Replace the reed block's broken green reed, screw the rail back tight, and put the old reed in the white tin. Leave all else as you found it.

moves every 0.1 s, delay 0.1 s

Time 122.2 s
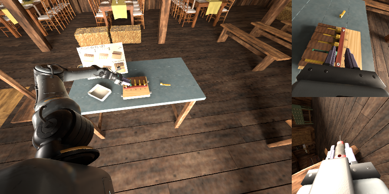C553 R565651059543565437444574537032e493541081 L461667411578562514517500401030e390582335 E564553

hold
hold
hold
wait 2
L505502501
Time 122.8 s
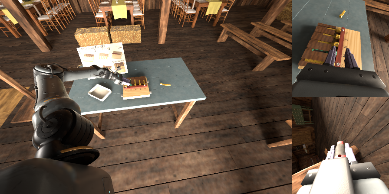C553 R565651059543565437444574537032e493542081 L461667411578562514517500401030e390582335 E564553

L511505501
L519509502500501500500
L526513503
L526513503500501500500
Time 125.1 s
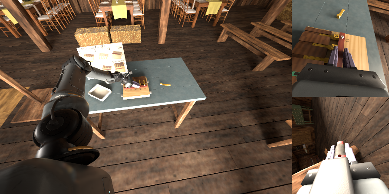C553 R565651059543565437444574537032e493542081 L482679413578562512515500401020e415581350 E564553

L500495500
L500494500
L501494500
L500495500
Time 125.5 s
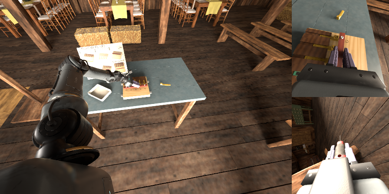C553 R565651059543565437444574537032e493542081 L482677413578562512515500401020e412581349 E564553

hold
hold
hold
L501500496
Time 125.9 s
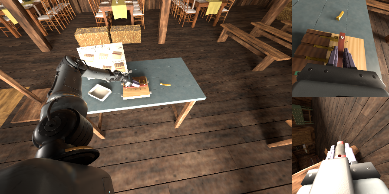C553 R565651059543565437444574537032e493542081 L482676413578562511515500401020e410580348 E564553

L502500491
L503500482
L504500475500500501500e482495493
L504500470e485491494
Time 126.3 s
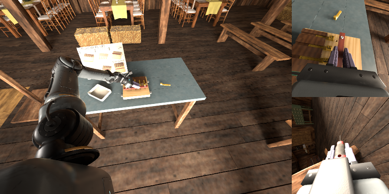C553 R565651059543565437444574537032e493542081 L483676407578562512515500401020e406580346 E564553

L505500469e487493493
L505500471499500501500
L505501474
L503504482
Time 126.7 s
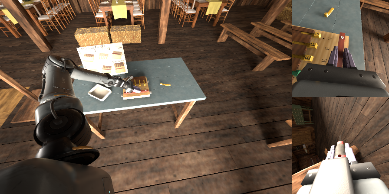C553 R565651059543565437444574537032e493542081 L485676394577563512515500401020e400577343 E564553

L501506490
L501506496500501500500
L501504499
hold
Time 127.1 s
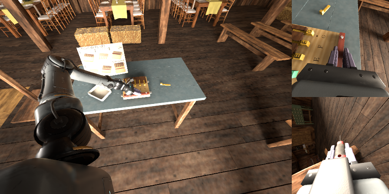C553 R565651059543565437444574537032e493542081 L486679390577563511514500401020e399577343 E564553

hold
hold
L499501500500500500510
hold
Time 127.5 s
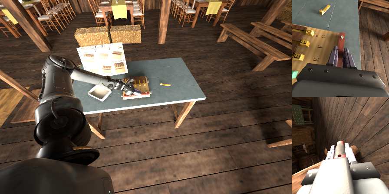C553 R565651059543565437444574537032e493542081 L486679390577563511514500401020e400577343 E564553

L500500500
hold
hold
hold
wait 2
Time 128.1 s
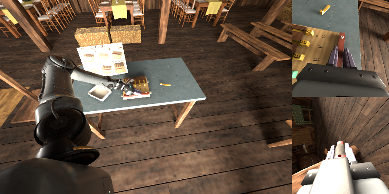C553 R565651059543565437444574537032e493542081 L486679390577563511514500401026e400577343 E564553

hold
hold
L497497500
L493492499500499501500
L487487499500497501500
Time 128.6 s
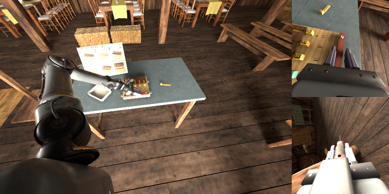C553 R566651059543565437444574537032e493542081 L485678390577563511514500401030e399577342 E564553

L485484500499494502500
L486488505497486505500
L488493508495477507500
L489497510495471508500
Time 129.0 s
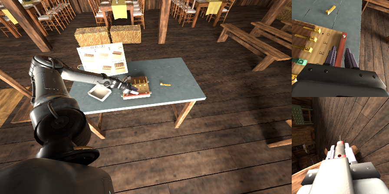C553 R565651059543565437444574537032e493542081 L479673391572567519526499403030e391573337 E564553

L489498511496468507500
L489498512498467506500
L489497511499467505500e501505502
L489497511501466503500
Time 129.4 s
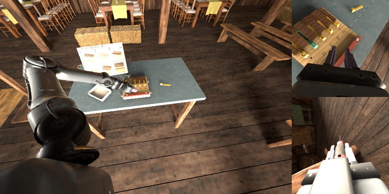C553 R565651059543565437444574537032e493542081 L474671396550575544567498426030e389572335 E564553

L489497511503466501500
L489497510504466500500
L489496510506467500500
L489496509508469500500
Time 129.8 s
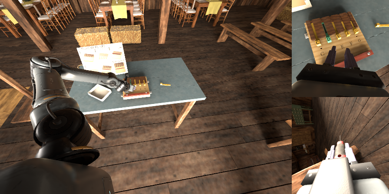C553 R565651059543565437444574537032e493542081 L469670401520574564595501469030e393574338 E564553

L490496508508472499500
L493497506507480499500
L496498504505487499500
L497500502502493500500
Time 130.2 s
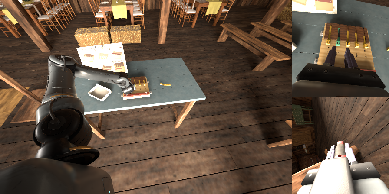C553 R566651059543565437444574537032e493542081 L464668404493566575600500509030e404577345 E564553

hold
hold
L500500500500500500500
hold
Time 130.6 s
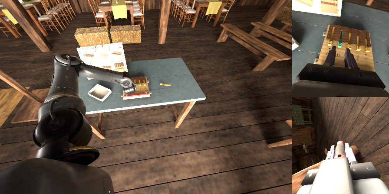C553 R565651059543565437444574537032e493542081 L464668404489564576599500515030e408577347 E564553

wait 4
L500503503
L499506507
L497511512
L497515517
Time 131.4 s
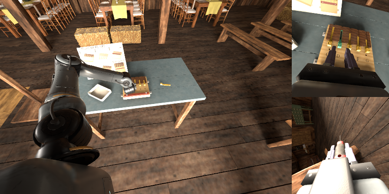C553 R565651059543565437444574537032e493542081 L464669406489564576599500515030e408577347 E564553

L497517519
L497517519500501500500
L497514517
L497511513
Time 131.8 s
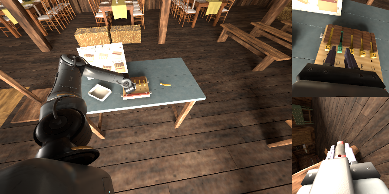C553 R565651059543565437444574537032e493542081 L462676414489564576599500514030e412579349 E564553

L499508509
L500505505
hold
hold
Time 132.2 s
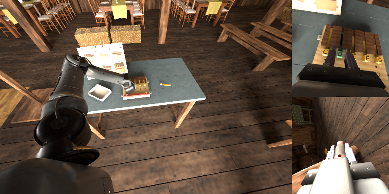C553 R565651059543565437444574537032e493542081 L461680418489564576599500514030e414579350 E564553

L500500500500500500470
hold
hold
hold
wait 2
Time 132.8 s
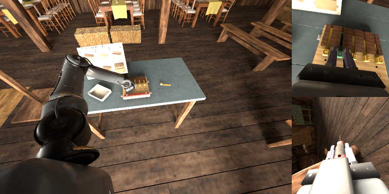C553 R565651059543565437444574537032e493542081 L461680419489564576599500514016e415579350 E564553

hold
hold
L501500497
L501500492
L502500485
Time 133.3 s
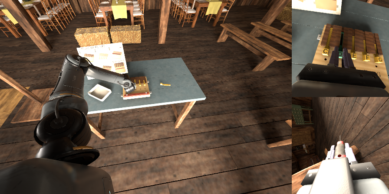C553 R565652059543565437444574537032e493542081 L462680418489564576599500514015e415579350 E564553

L503500480
L503500477
L503500476
L503500477
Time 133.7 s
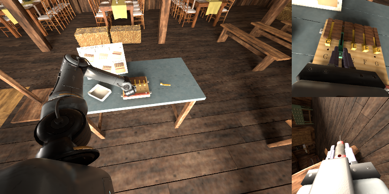C553 R565651059543565437444574537032e493542081 L463680409489564576599500514015e413579349 E564553

L503500479
L503500484
L502500490
L501500495
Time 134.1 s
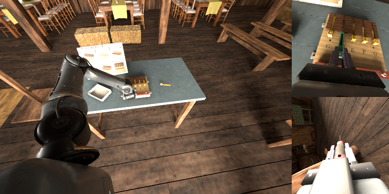C553 R565651059543565437444574537032e493542081 L464680400489564576599500514015e414579350 E564553

hold
hold
L500493501
L498486500500499500500
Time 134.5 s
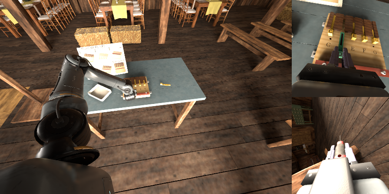C553 R565651059543565437444574537032e493542081 L464680400489564576599500514015e414579350 E564553

L487480500500496500500
L473477500499492500500e476496491
L454479499498487500500
L440483498498483500500
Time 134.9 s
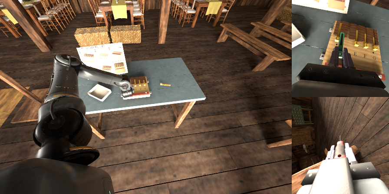C553 R566651059543565437444574537032e493542081 L456671399483565574597500522015e407578347 E564553

L433489498499481500500
L433494498500480500500e474499482
L433500498500480501500e478501484
L434506498501480501500e482500488
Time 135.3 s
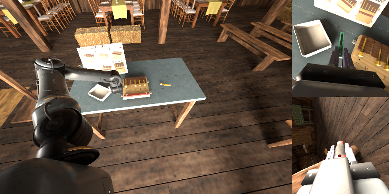C553 R565652059543565437444574537032e493542081 L427667398463567565587500549015e394576339 E564553

L436511497501481501500e488499489
L442513497501483501500e492499492
L457510498502488501500e496499495
Re500500500 L473506499501492501500e498501498
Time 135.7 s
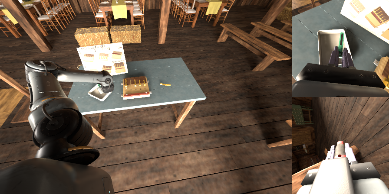C553 R565651059543565437444574537032e493541081 L400671397446565553570500571015e387576334 E564553

L488502500
L498501500
hold
hold
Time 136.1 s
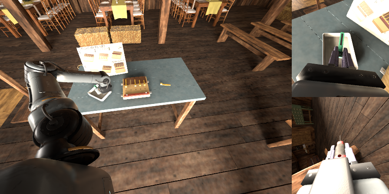C553 R566651059543565437444574537032e493542081 L395672397443565551567500574015e387576333 E564553

hold
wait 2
L500504500
L499509500
L499517500
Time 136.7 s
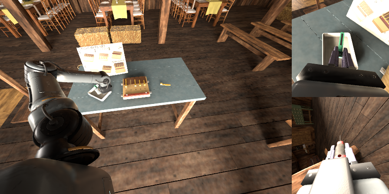C553 R565651059543565437444574537032e493542081 L395673397443565551567500574015e387576333 E564553

L499524499
L499524499e521498516
L499521499500500500500e523497517
L499514499
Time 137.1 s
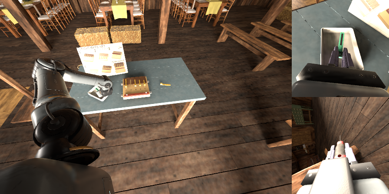C553 R565651059543565437444574537032e493542081 L395682397443564551567500574015e394576339 E564553

L500508500
hold
hold
hold
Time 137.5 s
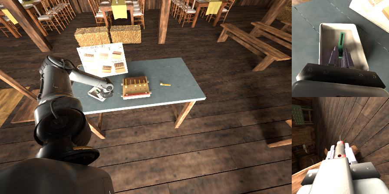C553 R565651059543565437444574537032e493542081 L394686397443564551567500574015e398577342 E564553

L500500499500500500511
hold
hold
hold
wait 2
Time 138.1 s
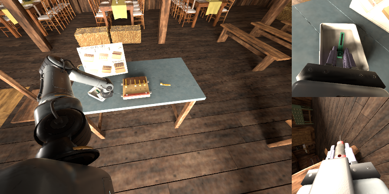C553 R565651059543565437444574537032e493542081 L394686397443564551567500574026e398577342 E564553

hold
hold
L502496499
L504491498
L506483496
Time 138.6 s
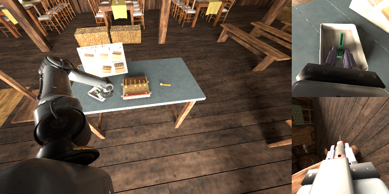C553 R565651059543565437444574537032e493542081 L395685396443564551567500574026e398576341 E564553

L510477496499502500504
L521476503497508499500
L532478512496514498500
L545481522494522497500
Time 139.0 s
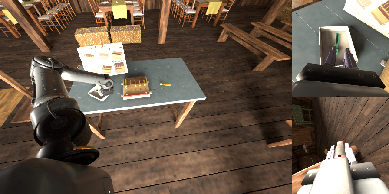C553 R565651059543565437444574537032e493542081 L402676397448567554573501568030e392574337 E564553

L555485529493529497500e492492493
L560486532494533497500e495493495
L562486532496534497500e498496499
L564487530497535497500e502498502
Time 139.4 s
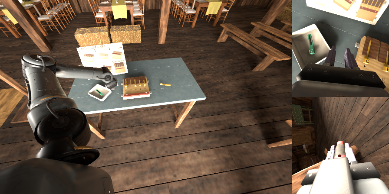C553 R565651059543565437444574537032e493541081 L426669409477574563595503531030e389570335 E564553

L565489527498535497500e507499506
L566491523500534498500e512502510
L567493519500533498500e517505514
L568495515500533498500e521506515
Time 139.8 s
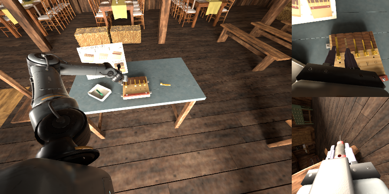C553 R565651059543565437444574537032e493542081 L455664420513576564598501480030e392571337 E564553

L568497511500532498500e525508517
L569500507500532497500
L571502504501532496500
L570503502502531496500
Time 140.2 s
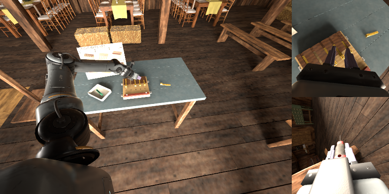C553 R565651059543565437444574537032e493541081 L485663425544575550577498436030e403574345 E564553

L569503501503530495500
L567503500505529494500
L561502500505526494500
L545501500504519495500e539512507
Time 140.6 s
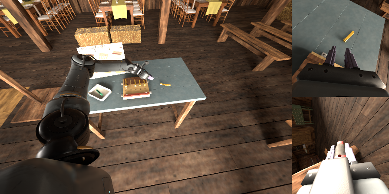C553 R565651059543565437444574537032e493542081 L515664425567568529541498409030e422581352 E564553

L528501500503512496500e527507504
L512501500
L503501500
L500500500500500500500
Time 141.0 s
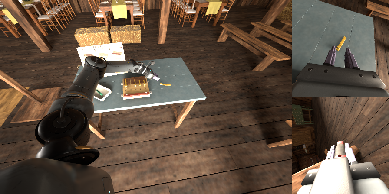C553 R565651059543565437444574537032e493542081 L526664425574564520526500403030e434585354 E564553

hold
R500501500
R500505500e501505500 L500505500e500505500
R500513500e500513500 L500513500e500513500
R500519500e499519500 L500520500e499520500
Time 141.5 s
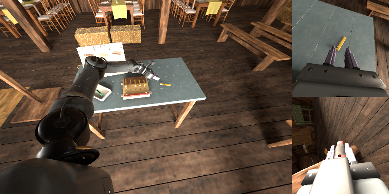C553 R565652059543565437444574537032e494542081 L526665425574564520526500403030e434585354 E564553

R500520500e499521500 L499521500e499522500
R500517500e499518500 L499517500e499518500
R500510500e499511500 L500510500e499511500
Le500504500
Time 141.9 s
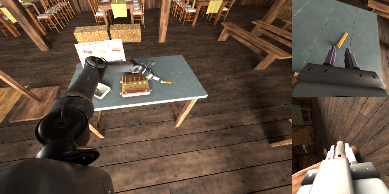C553 R566652059543565437444574537032e493542081 L525665425574565520526500403030e434585354 E564553

R500500500
hold
hold
hold
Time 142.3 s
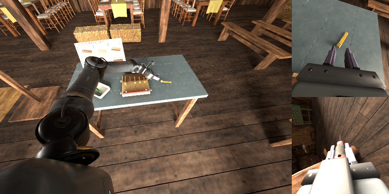C553 R565651059543565437444574537032e493542081 L525665425574565520526500403030e434585354 E564553

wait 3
L503503501500500500508
L506506502
L512511504500499500500
L516515506
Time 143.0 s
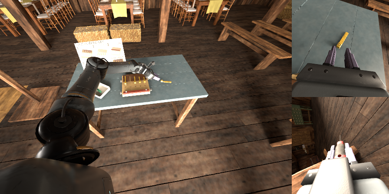C553 R565652059543565437444574537032e493542081 L527666426574565520526500403030e436586354 E564553

L519517507500499499500
L518517506
L516516504
L513512504
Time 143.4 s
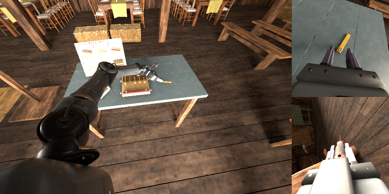C553 R565651059543565437444574537032e493542081 L534673428574564521527500404038e448593353 E564553

L509508503
L505505502
L502502501
hold
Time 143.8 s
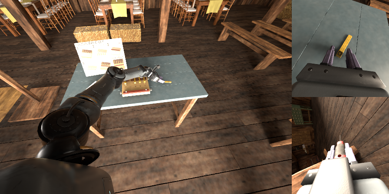C553 R565651059543565437444574537032e493542081 L539677430574564521527500404038e456598351 E564553

hold
L500500500500500500462
hold
hold
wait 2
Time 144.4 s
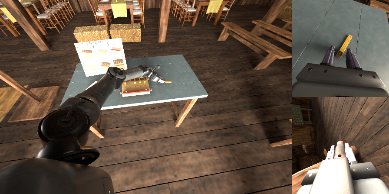C553 R565651059543565437444574537032e493542081 L539677430574564521527500404038e456598351 E564553

hold
hold
hold
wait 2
L500494500
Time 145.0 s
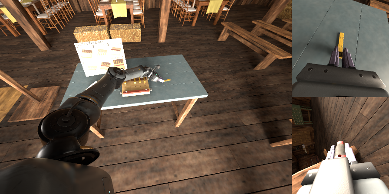C553 R565652059543565437444574537032e493542081 L539677430574564521527500404015e456598351 E564553

L499486500500499501500
R500500500 L493476498499495502500
L484470494498491502500
L470471489497485504500
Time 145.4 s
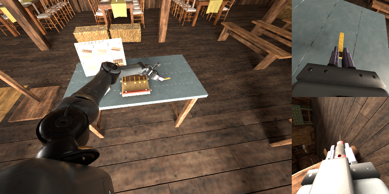C553 R566651059543565437444574537032e493542081 L537669429572565525533500405015e450592353 E564553

L461475485496480505500
L456476481496476505500
L449475478496471505500
L443478476497468504500
